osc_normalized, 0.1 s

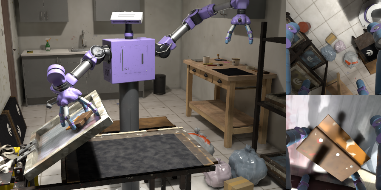R 598 -540 232, 12 39 -91, -74 65 18, 143, tips 0 -82 179, 116 0 177, 0 80 180, -112 -2 178. L 433 662 578, 0 0 -100, 0 -100 0, 195, tips 0 110 179, 110 0 179, 0 -110 179, -110 0 179. Camera 2274 -979 795, -87 42 -25, 44 90 -1

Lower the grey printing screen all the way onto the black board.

[0.034, 0.054, -0.121, -0.052, 0.008, 0.055, -0.31, 0.000, 0.000, 0.000, 0.000, 0.000, 0.000, 0.000, 0.000, 0.000, 0.000, 0.000, 0.000, 0.003, -0.002, 0.001, 0.000, 0.000, 0.000, -1.00, 0.000, 0.000, 0.000, 0.000, 0.000, 0.000, 0.000, 0.000, 0.000, 0.000, 0.000, 0.000]
